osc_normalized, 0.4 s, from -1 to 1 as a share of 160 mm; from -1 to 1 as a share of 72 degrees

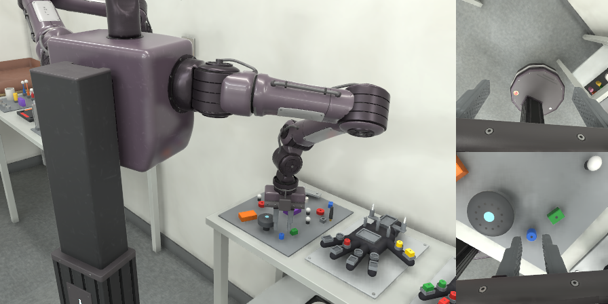R 315 -298 43, 0 0 -100, 42 -91 0, 26. L 424 287 315, 0 0 -100, 39 -92 0, 110. Base. Camera -679 -684 747, 79 45 -41, 50 -87 1

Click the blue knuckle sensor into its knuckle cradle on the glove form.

[-0.003, 0.004, -0.106, 0.000, 0.000, 0.000, 0.52, 0.000, 0.000, 0.000, 0.000, 0.000, 0.000, -1.00, 0.000, 0.000, 0.000]
